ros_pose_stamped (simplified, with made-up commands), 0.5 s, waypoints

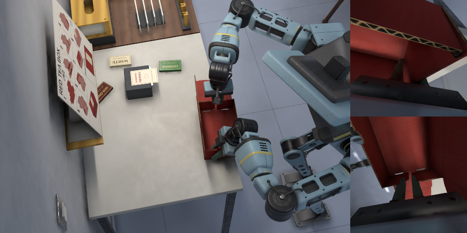R 489 -187 875, 0 0 -100, 100 -7 0, 17. L 547 21 831, 52 -3 -86, 5 100 -1, 27. Base. Camera 766 784 2468, -5 -51 -86, -98 18 -5
right_pose: {position: {x: 0.4887, y: -0.1866, z: 0.8748}, orientation: {x: 0.731, y: 0.682, z: 0.001, w: 0.001}}
right_gripper: {position: 0.0168}
left_pose: {position: {x: 0.5469, y: 0.0212, z: 0.8315}, orientation: {x: 0.025, y: 0.963, z: -0.010, w: 0.269}}
left_gripper: {position: 0.0270}
base: {forward: 0.0000, left: 0.0000, turn_left: 0.000}

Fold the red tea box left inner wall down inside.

right_pose: {position: {x: 0.4886, y: -0.1874, z: 0.8608}, orientation: {x: 0.731, y: 0.682, z: 0.001, w: -0.002}}
right_gripper: {position: 0.0189}
left_pose: {position: {x: 0.5492, y: 0.0326, z: 0.8233}, orientation: {x: 0.024, y: 0.963, z: -0.005, w: 0.268}}
left_gripper: {position: 0.0004}
